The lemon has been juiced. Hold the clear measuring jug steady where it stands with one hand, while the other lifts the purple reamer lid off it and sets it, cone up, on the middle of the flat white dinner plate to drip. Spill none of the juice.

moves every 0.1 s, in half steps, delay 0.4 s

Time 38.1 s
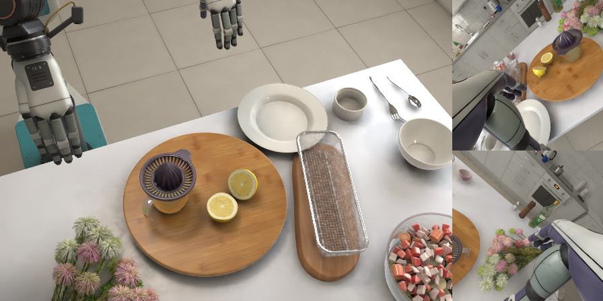C554 R440674385500600500539500408093t515490622i521603619m504605623r487605619l472601598e354659413 L502697479500600500461500592093t515510622i521397619m504395623r487394619l472398598e496702564

hold
R504510494501498497500t500504500i500497501m500496500r500496500l500498501 L495500489t500496500i500503501m500504500r500504500l500502501
R510526484504496494500t500507500i500494502m500493500r500493500l500495503 L491500471t500495500i500504501m500505500r500505500l500503502
R515538475510492489500t500510500i500491503m500490500r500490500l500493504 L484500446t500495500i500504501m500505500r500505500
R518544472515486480500t500510500i500490503m500489500r500490500l500494503 L478500424t500496501i500501500m500501500l500502501
R518548472518482476500t500511500i500489502m500489500r500489500l501493503 L473500411t500487502i500505502m500503501
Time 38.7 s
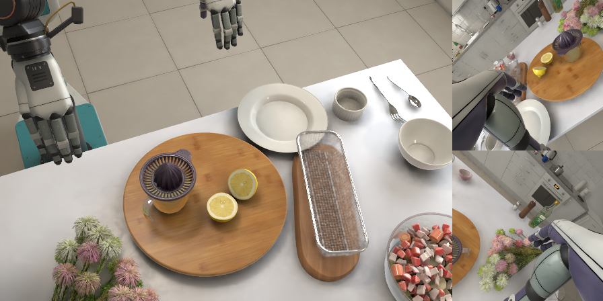C554 R441675385500600500539500408093t515490622i521603619m504605623r487605619l472601598e354659413 L502697478500600500461500592093t515510622i521397619m504395623r487395619l472399598e496702564

R519550474520482476500t500511500i500489501m500489500r500489500l501492503 L471500408t500499500i500499500m500501500
R520550476519482474500t500510500i500489501m500489500r500489500l501491503 L474502409t500503499i500499500e501318449
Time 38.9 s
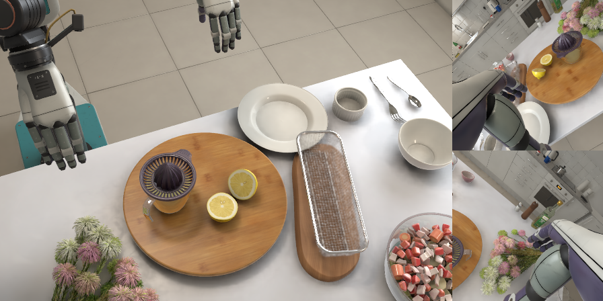C554 R442678383503600503541501409089t515495622i521599620m504600623r488600620l472598600e354661412 L501698474500600500461500592091t515506622i521400620m504399623r488399620l472401600e497699563

R520550476519482474500t500507500i500494500m500489500r500490500l500490503 L474502409t500501499i500499500m500501500
R520550476519482474500t500506500i500495500m500495500r500496500l500495501 L469504404t500503499m500499500
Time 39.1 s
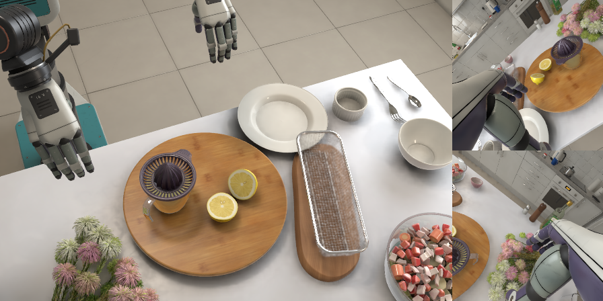C554 R445683380511599510547503412076t515502622i521593622m504593623r488593620l472594602e353666411 L498698465500600501461499592088t515503623i521401620m504400623r488400620l472402600e500688561

R521552479517484475500t500505500m500496500r500496500l500497501 L471504403
R523552483518484476500t500499500i500499500m500499500l500497501 L470504406m500499500
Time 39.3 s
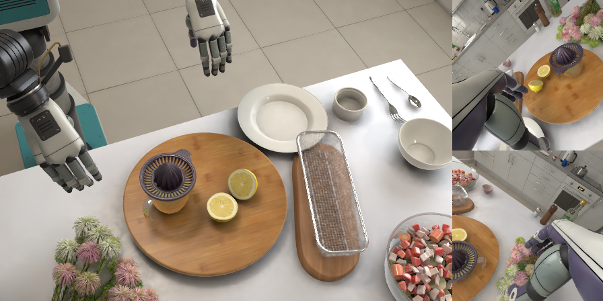C554 R447689378518597518554506416062t515508622i521585623m504586623r488586620l472589604e352672411 L495698455500600501461499592083t515499623i521402621m504401623r488400620l472402600e502668558

R522552486520482476500t501506499i500494500m500495499 L470506406
R523554487520482476500t500498500i500498500m500499500l500501500 L472510405
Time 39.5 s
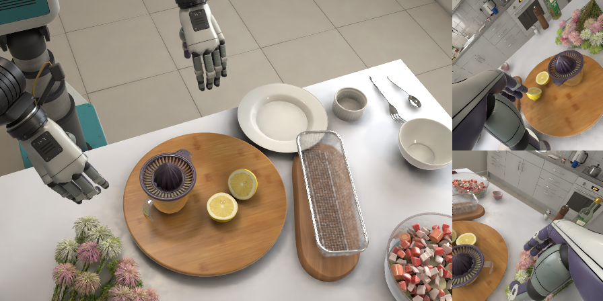C554 R450694375526593527560506420052t515513622i521581623m504579623r488580620l472583606e351678410 L492698444500600501461499592085t515501622i521401621m504402623r488400620l472402600e501650550

R524556491518482476500t500502500l500499500 L470512406
R525558497518484476500t500506499i500497500m500499500 L471518408e476500403
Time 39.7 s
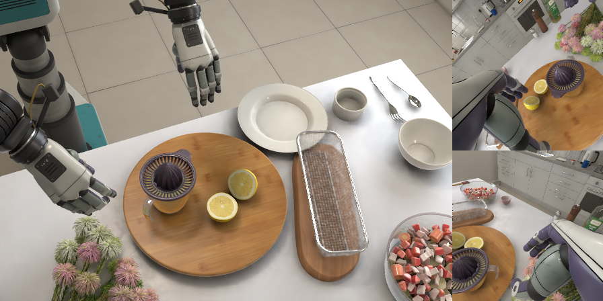C554 R452700373533588535566506425047t515516622i521579623m504578623r488579620l472582606e352684411 L489699434500600501461499592087t515503622i521402621m504401623r488400620l472402600e499638539

R526560504518484476500t500502500i500501500m500501500l500499500 L473526411e485524410
R527556510512488483500i500501500 L479532430e490528430
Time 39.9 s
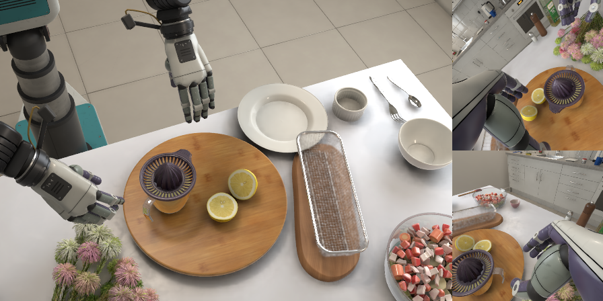C554 R455706372538581544571505430044t515517622i521577623m504576623r488578620l472579607e354688413 L486700423500600501461499592087t515504622i521402621m504401623r488400620l472402600e496633527

R524548518l501500500 L488532459e493520455
R514530516499500498500l500499500 L492522482
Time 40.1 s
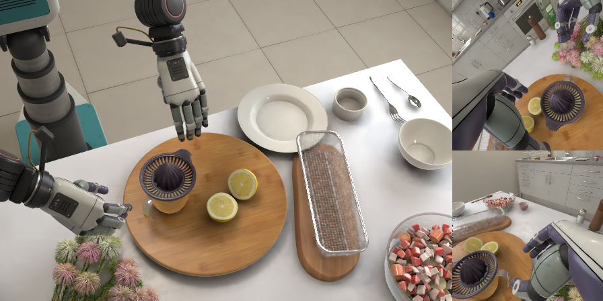C554 R458712371541574553576503436044t515517622i521577623m504576623r488578620l472580607e359692415 L483702413500600501461499592088t515504622i521402621m504401623r488400620l472402600e493630515

Rt500499500
R498500501500500500500
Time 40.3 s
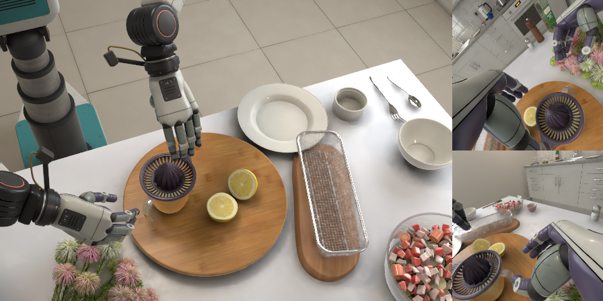C554 R461719372544567560580501440041t515520622i521576623m504576623r488578620l472579607e365693417 L480705403500600501461499592088t515504622i521402621m504401623r488400620l472402600e491632505

Rl500501500 L501500502
hold
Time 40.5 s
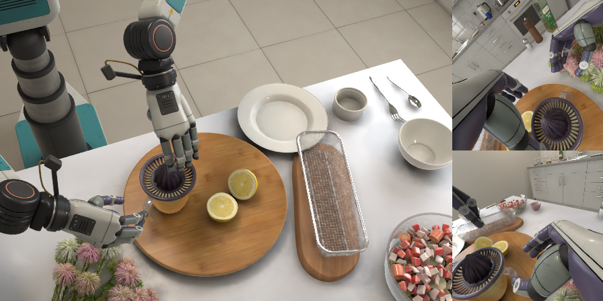C554 R464724374544566561581500441043t515519622i521577623m504577623r488578620l473579607e369694420 L480709400500600501461499592088t515504622i521402621m504401623r488400620l472402600e490634500

hold
R507506506500498500500t500502500i500497500m500498500r500497500l500490501 L501506502t500498500i500502500m500501499r500502500l500498499
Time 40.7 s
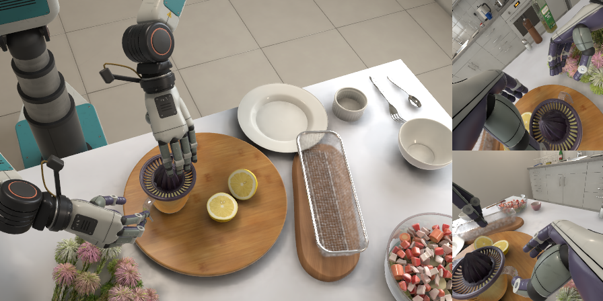C554 R464724375545566561581500441043t515519622i521577623m504577623r488578620l472578607e369695420 L479709399500600500461500592088t515504622i521402621m504401623r488400620l472402600e490635498

R513514514500496500500t500505500i500495500m500495500r500494500l500488501 L501512502t500495500i500505501m500505500r500504500l500501500
R521524521500494500500i500495500 L501522502t500495500i500504501r500504500l500503502
R523530522500494500500t500505500i500494500m500495500r500494500l500494500 L500530500t500495500i500506501m500506500r500504500l500505503
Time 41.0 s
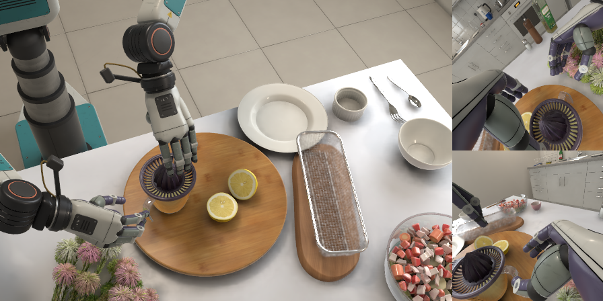C554 R464724375544566561581500441044t515518622i521577623m504577623r488578620l472579607e369695420 L479709400500600500461500592088t515504622i521402621m504401623r488400620l472402600e490635498

R521524521t500504500i500494500m500495500r500494500l500495500e519494509 L500538500t500495500m500505500r500504500
R513518518t500504500i500494500m500495500r500494500l500495500e495512498 L500544500t500498500m500499500r500504500
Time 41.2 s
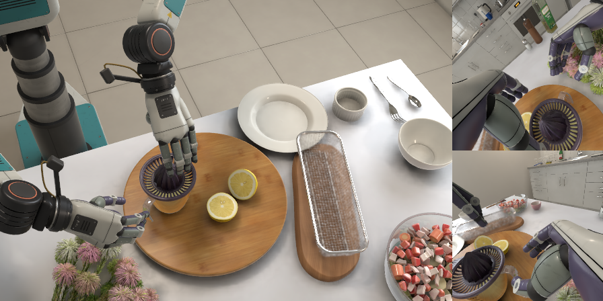C554 R464725375544565561581500442043t515518622i521577623m504577623r488577620l472577607e370695420 L479710400500600500461500592087t515503622i521402621m504401623r488401620l472402600e490635498

R506514513t500504500i500494500m500495500r500494500l500495500e492514497 L498544501t500496500i500504501m500501500r500503500l501503501
R507510510500500500500t500505500i500494500m500495500r500494500l500495500e498508501 L498536501t500499500i500503501m500502500
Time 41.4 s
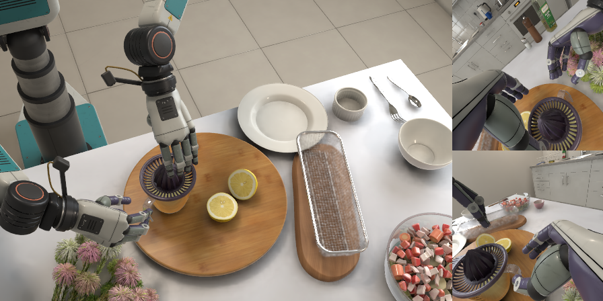C554 R466727377543565562582500443036t515522622i521573623m504573623r488573620l472568608e373694422 L480712400500600500461500592080t515500622i521406622m504404623r488404620l472403601e490636498

Rt500505500i500494499m500495500r500494500l501495500e500504500 L501528502i500501501
Rt500505500i500495499m500495500r500494500l501495499 L500520500i500498500
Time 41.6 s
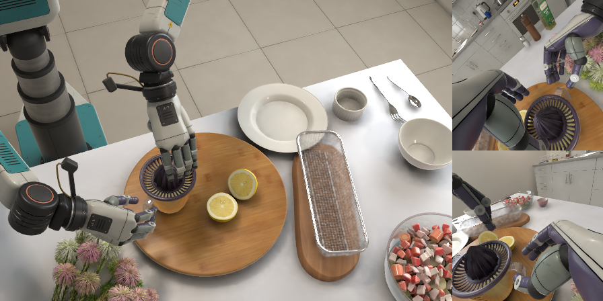C554 R469730380542565563583500445030t515524622i521569623m504570623r488569620l472566608e375693423 L480716400500600500461500592074t515497622i521409622m504407623r488406620l472406602e490638497

Rt500505500m500495500r500494500l500494499 L498514501l500501501
Rt500501500i500503501m500495500r500494500 L500510500l499500500
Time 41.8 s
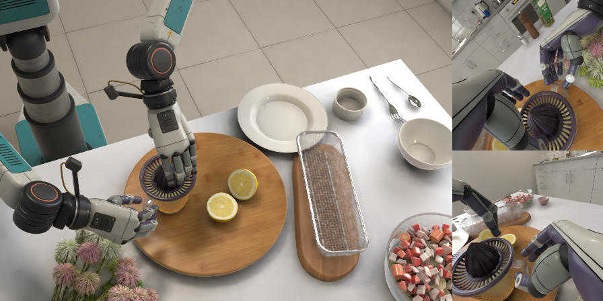C554 R470732381542565563583500445025t515526622i521566623m504567623r488565620l472562608e374695423 L479722399500600500461500592072t515496622i521411622m504407623r488408620l472407603e491640495

Rt500503499i500502501m500499500r500499500l500503501 L500508500
Rt500508497i500499500m500499499 L500508500
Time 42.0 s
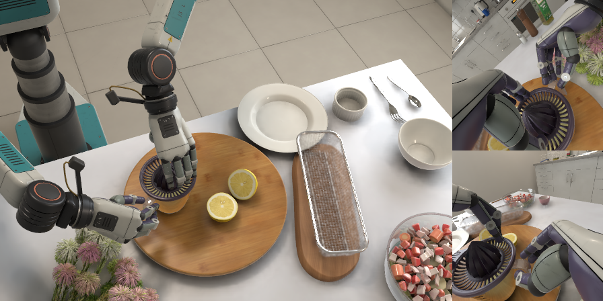C554 R470733382542566563583500445018t515529622i521562623m504564623r488562620l472559608e374695423 L480725400500600500461500592069t515495622i521412623m504409623r488409620l472409603e491641494

Rt501511496i500496499
Rt501509497m500497498 Ll501500500
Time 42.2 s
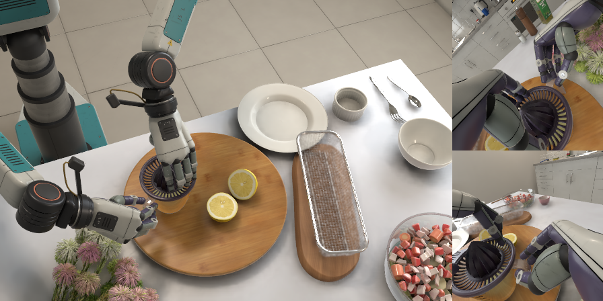C554 R470733382542566563583500445015t515531623i521560622m504561623r488558620l473556607e374695423 L480727400500600500461500592070t515495622i521411623m504410623r488409620l472409603e491642494

Rt501509498i499496499m500494498r500499500l500499500
hold
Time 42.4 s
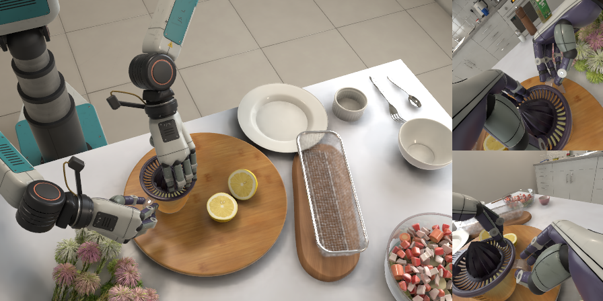C554 R470733382542566563583500445016t515530623i521562623m504560624r488555620l472555607e374695423 L480728400500600500461500592070t515495622i521410623m504410623r488409620l472409604e491643493

hold
hold
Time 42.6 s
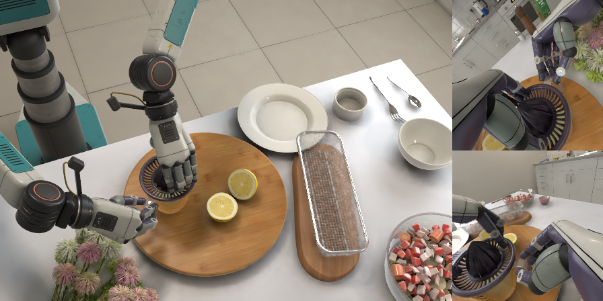C554 R470733382542566563583500445014t515533622i521561623m504562623r488557620l472558608e374695423 L480729400500600500461500592070t515495622i521410623m504410623r488409620l471409604e491643493

L498502501t500497500i500503500m500503500r500503500l500503501
L496506502t500496500i500505500m500505500r500504500l500504501
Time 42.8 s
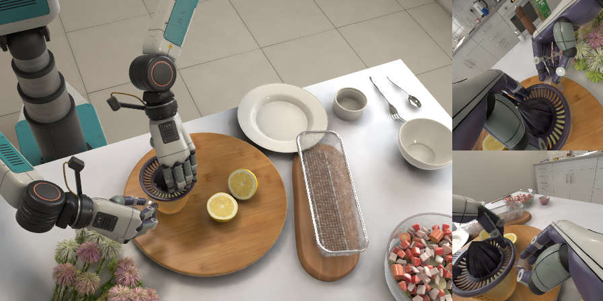C554 R470733382542566563583500445013t515533622i521561622m504562623r488557620l472558608e374695423 L480729400500600500461500592070t515495622i521410623m504410623r488409620l472409604e491643493

Lt500496500i500506500m500505500r500504500
L499502503t500497500i500506500m500505500r500505500
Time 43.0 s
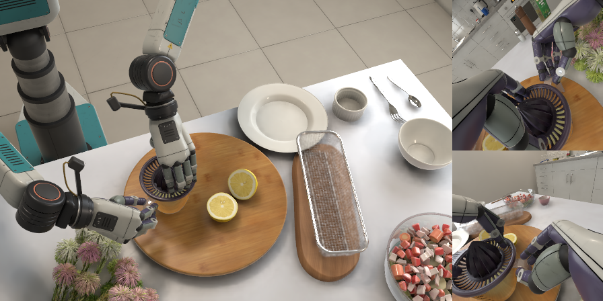C554 R470733382542566563583500445013t515533622i521561622m504562623r488556620l472557608e374695423 L480729400500600500461500592070t515495622i521410623m504410623r488409620l472409603e491643493

Lt500497500i500507500m500505500l500498500
Li500507500m500505500r500505500
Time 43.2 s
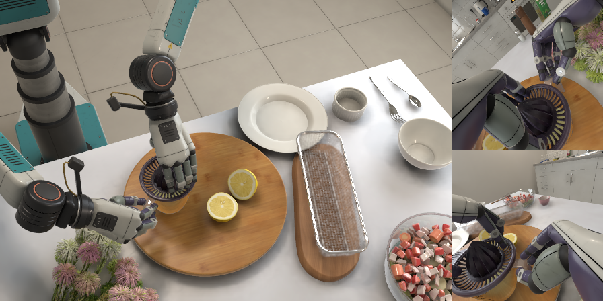C554 R470733382542566563583500445013t515533622i521561622m504562623r488556620l472557608e374695423 L480729400500600500461500592069t515495622i521411623m504410623r488410620l472410604e491643493

Lt500497500i500501500m500505500r500505500l500494498
Lt500497500m500505500r500505500
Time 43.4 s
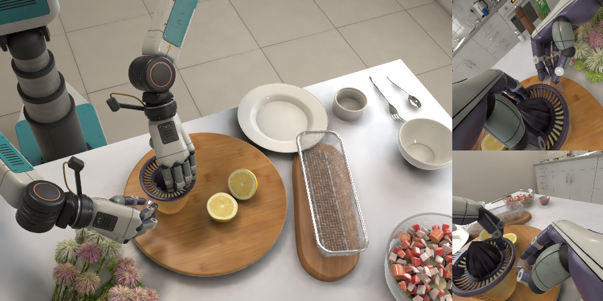C554 R470733382542566563583500445013t515533622i521561622m504562623r488556620l472557608e374695423 L479729400500600500461500592062t515492622i521415623m504414623r488411619l472413605e491643493

Lt500497500m500502500r500505500
Lt499500500i500503500m500501500r500506500l499500500
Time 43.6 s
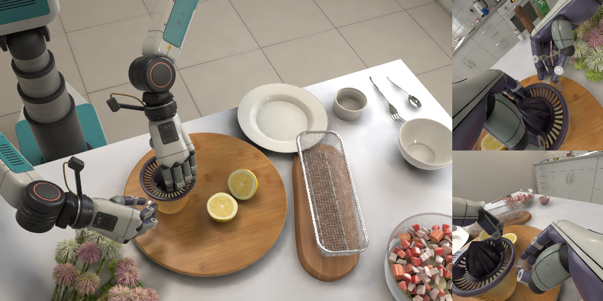C554 R470733382542566563583500445013t515533622i521561622m504562623r488556620l472557608e374695423 L479730400500600500461500592058t515490622i521418623m504417623r488415620l472412604e491643493

Lt500495499i500505500m500502499r500505500
Lt500490499i500508500m500504499l500499500
